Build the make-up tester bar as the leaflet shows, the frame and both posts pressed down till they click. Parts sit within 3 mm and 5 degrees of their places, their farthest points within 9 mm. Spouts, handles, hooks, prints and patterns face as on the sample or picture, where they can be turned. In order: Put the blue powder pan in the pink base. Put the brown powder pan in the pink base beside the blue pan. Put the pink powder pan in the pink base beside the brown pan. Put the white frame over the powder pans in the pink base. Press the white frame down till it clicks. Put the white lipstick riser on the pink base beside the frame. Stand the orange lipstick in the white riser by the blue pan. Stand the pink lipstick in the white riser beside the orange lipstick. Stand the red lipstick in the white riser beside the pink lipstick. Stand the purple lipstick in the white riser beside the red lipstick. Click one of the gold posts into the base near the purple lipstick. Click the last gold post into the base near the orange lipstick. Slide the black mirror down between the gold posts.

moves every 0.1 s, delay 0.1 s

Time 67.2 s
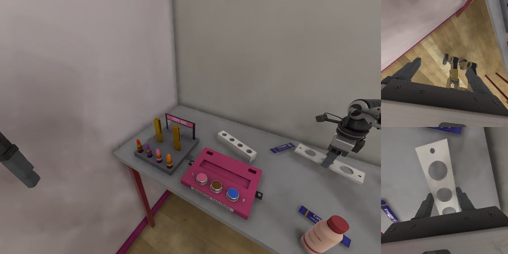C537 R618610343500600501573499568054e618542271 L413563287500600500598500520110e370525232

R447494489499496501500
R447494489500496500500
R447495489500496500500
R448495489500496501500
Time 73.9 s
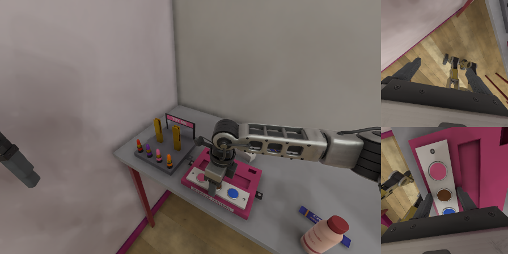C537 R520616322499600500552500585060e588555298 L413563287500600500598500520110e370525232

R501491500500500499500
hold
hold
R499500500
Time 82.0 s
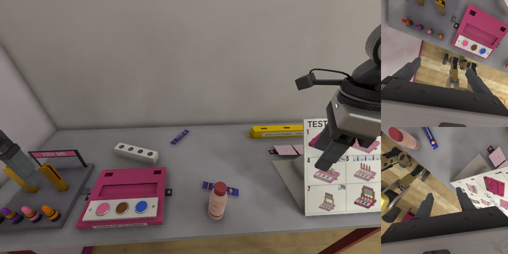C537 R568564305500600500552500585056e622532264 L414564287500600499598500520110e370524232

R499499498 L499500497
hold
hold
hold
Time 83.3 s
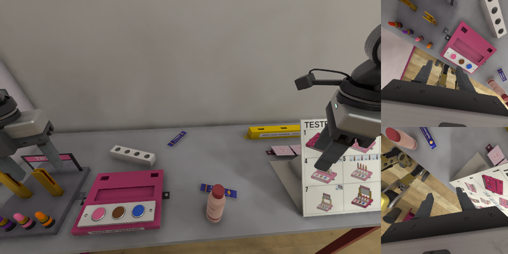C537 R567564305500600500552500585056e622532264 L421572306500600499589500546057e376521252

L515519539501482500500
L515518540501482500500
L515518540500483500500
L515518540501483500500
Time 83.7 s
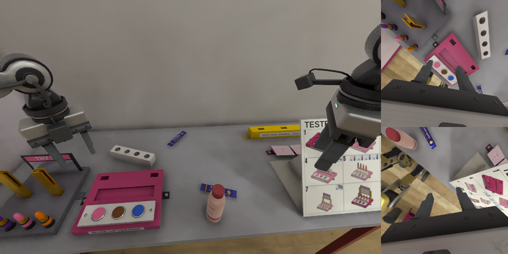C537 R567563305500600500552500585056e622532264 L427580323500600499573501568057e385521268

L515519540501483500500
L514519540501483500500
L515519540501483500500
L515520539501482500500
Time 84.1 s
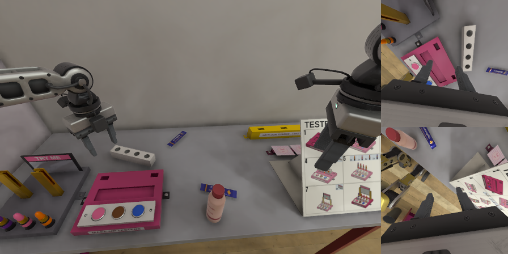C537 R567563305500600500552500585056e622532264 L434589341500600500553501585057e398525282

L514523538501483500500
L512527533501486500500
L509529525501490500500
L505525514501494500500
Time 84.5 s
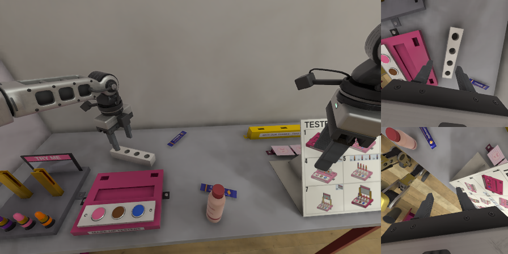C537 R567563305500600500552500585056e622532264 L440600356500600500532500595057e413533291

L501519506
L499510502
L500503500500500500500
L500500500
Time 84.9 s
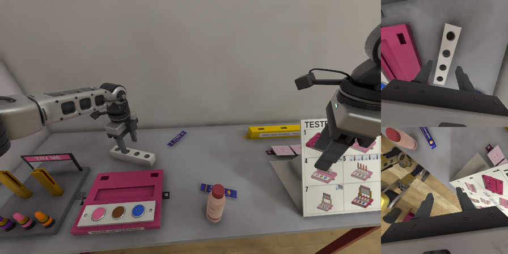C537 R567563305500600500552500585056e622532264 L441607358500600500529500596057e416536292

hold
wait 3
L500508500
L500517500
L500523500
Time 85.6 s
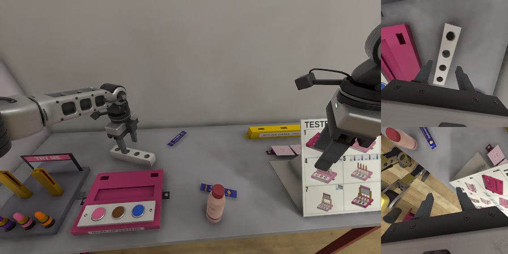C537 R567563305500600500552500585056e622532264 L440609358500600500529500596057e417539292

L500523501
L499519500
L499514500
L500507500
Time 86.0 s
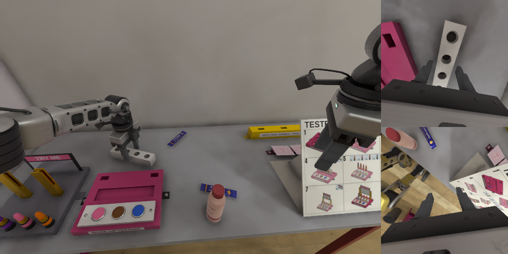C537 R567563305500600500552500585056e622532264 L440618358500600500529500596057e419543292

hold
hold
L500500500
L500500500500500500477
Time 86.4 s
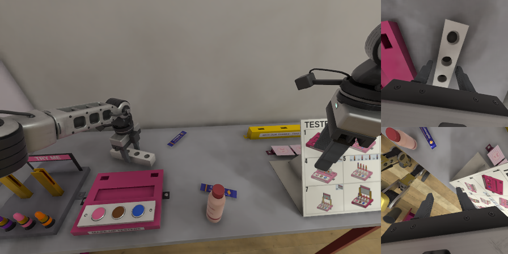C537 R567563305500600500552500585056e622532264 L440619358500600500529500596057e419544293

hold
hold
hold
L500498500
L500490499500497500493
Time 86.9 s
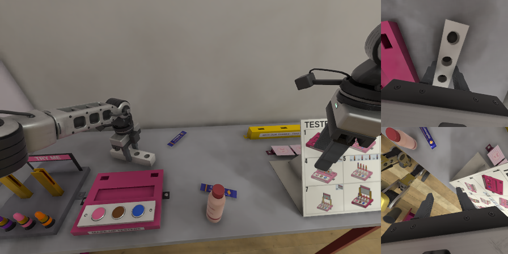C537 R567563305500600500552500585056e622532264 L440619358500600500529500596038e419544292

L500481498500494500504
L500481495500488500500e490484497
L501485493500484500500
L502489493500482500500
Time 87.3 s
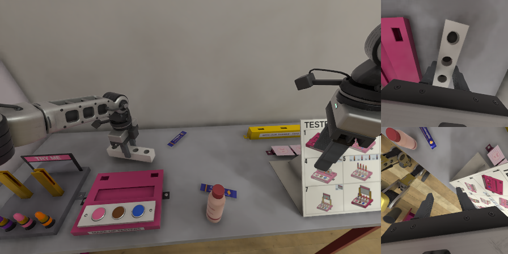C537 R567564305500600500552500585056e622532264 L441612356500600500513500599038e415538292

L501492492500481500500
L501493492500481500500
L501494492500482499500
L501495493500482499500
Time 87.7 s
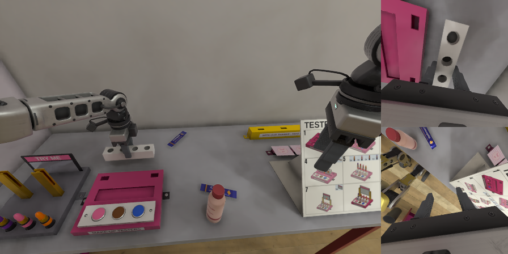C537 R567564305500600500552500585056e622532264 L441609353500600500484500599038e411535290

L501496493499481500500
L501496492499481500500
L502496492500482500500
L501496492500482500500
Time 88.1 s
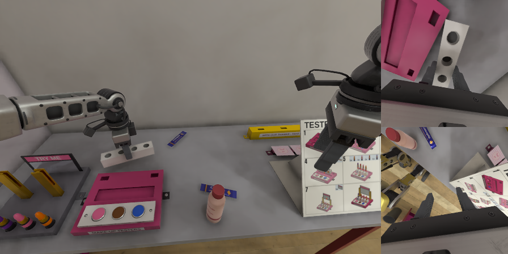C537 R567564305500600500552500585056e622532264 L442608349500600500457500590038e408533289

L501496493500481500500
L501497493500481500500
L501498492500482500500
L501498492500482500500e496492497
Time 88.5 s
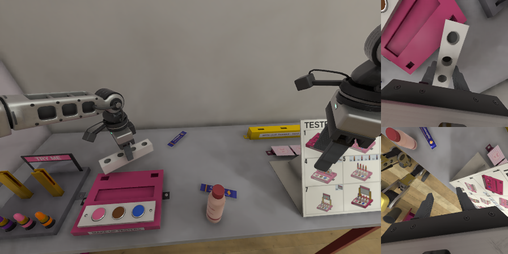C537 R567564305500600500552500585056e622532264 L442607346500600500433500574038e406532287

L502497492500481500500e497492498
L502497492500481500500
L501497493500482500500
L500498493500482500500
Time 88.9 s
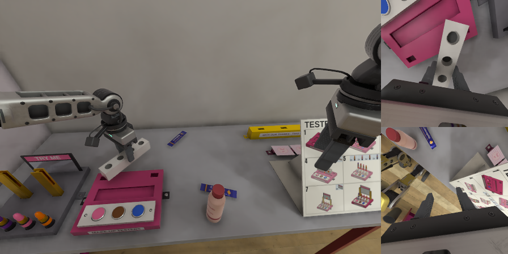C537 R567563305500600500552500585056e622532264 L443605343500600500415500552038e404529286

L501498492500481500500
L501498492500481500500
L501498493500482500500
L501498493499482500500
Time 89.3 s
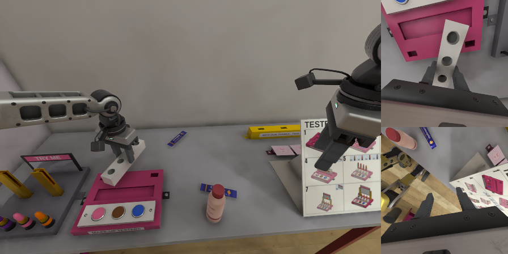C537 R567563305500600500552500585056e622532264 L443605339500600500403500526038e402527284

L502498492499481500500
L502498492500481500500
L501498493500482500500
L501498493500482500500
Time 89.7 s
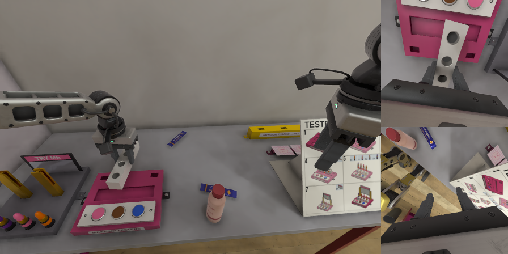C537 R567563305500600500552500585056e622532264 L444604336500600500400500497038e400526283

L501498492500481500500
L501498492500481500500
L502498492500482500500
L501498492500482500500e498495498
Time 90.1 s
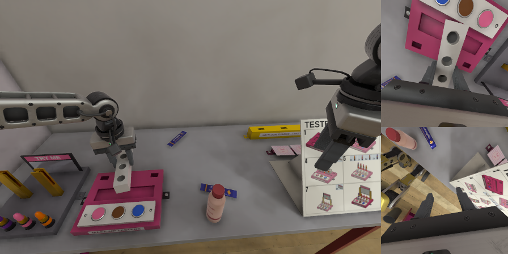C537 R567563305500600500552500585056e622532264 L444603333500600500405500469038e399525282

L501498492500481500500e498492497
L501498493500481500500
L501499493500482500500
L501498492500482500500
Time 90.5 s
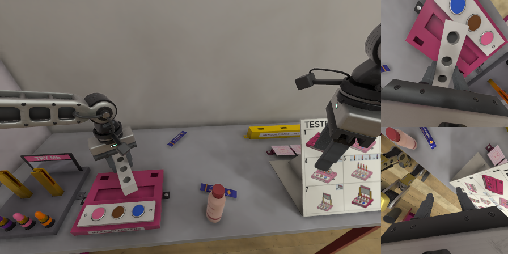C537 R567563305500600500552500585056e622532264 L445603329500600500417500444038e398522281

L501498492500482500500
L502499492500481500500
L502500493500481500500
L501500493500482500500
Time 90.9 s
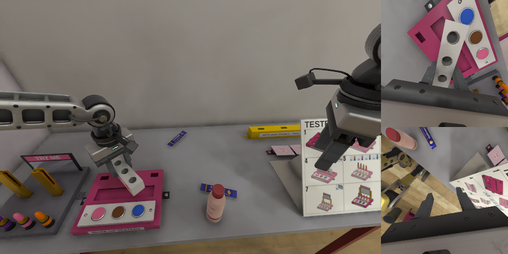C537 R567563305500600500552500585056e622532264 L445602326500600500437500422038e397521280

L501499492500482500500
L501500492500481500500
L501500493500481500500
L501501493500482499500
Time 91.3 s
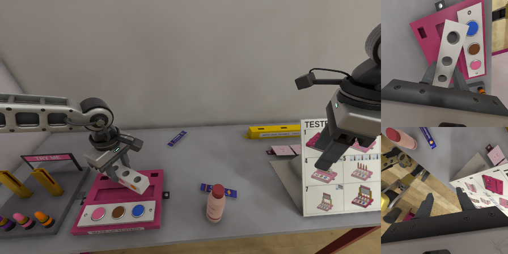C537 R567563305500600500552500585056e622532264 L446603323500600500462500408038e395521278

L501501493500483499500
L501501495499489500500
hold
hold
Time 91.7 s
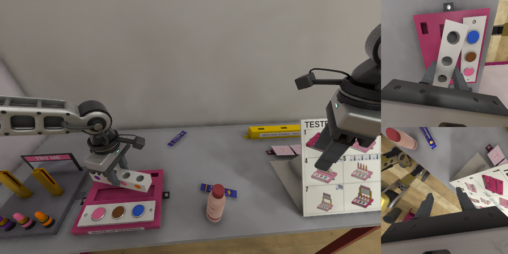C537 R567563305500600500552500585056e622532264 L446603321500600500477500403038e395521278

hold
hold
L500502497500492500500
L501504494500484500500
L501506492500483500500e499498499
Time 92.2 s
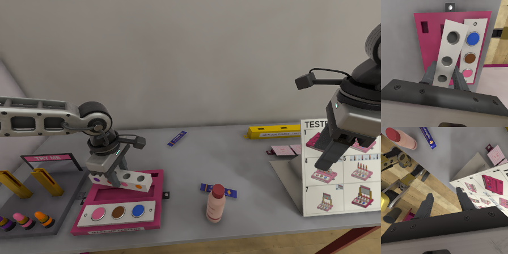C537 R567563305500600500552500585056e622532264 L446604319500600500489500401038e394521278

L501508493500485500500e500499500
L501512496500489500500
L500514497500494500500
L500508499500497500500
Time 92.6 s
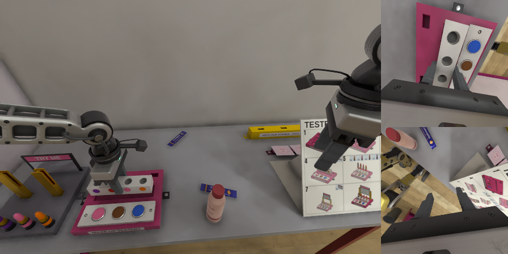C537 R567563305500600500552500585056e622532264 L447609317500600500506500400038e395522278

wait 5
L500500500
hold
hold
hold
L500504500
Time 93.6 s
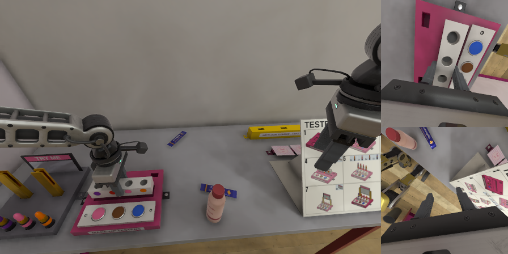C537 R567563305500600500552500585056e622532264 L447610317500600500507500400038e395523278

L500508500501500500500
L500509500
L500508500
L500507500
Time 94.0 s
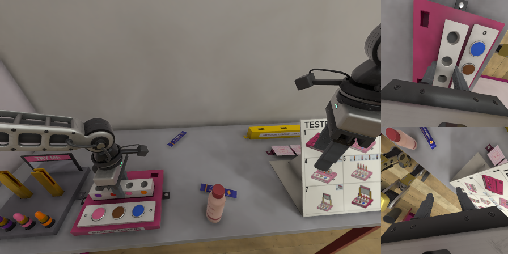C537 R567563305500600500552500585056e622532264 L447613317500600501507501400038e395525279

L500506500
L500504500
hold
hold
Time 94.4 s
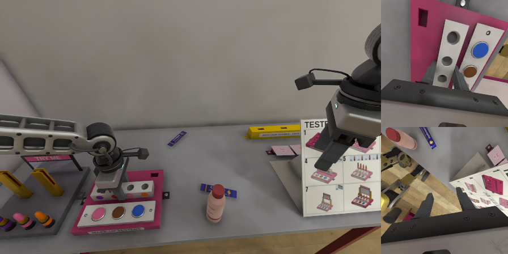C537 R567563305500600500552500585056e622532264 L447615317500600501507501400038e395526279

L500501500500500500516
hold
hold
hold
L500493500
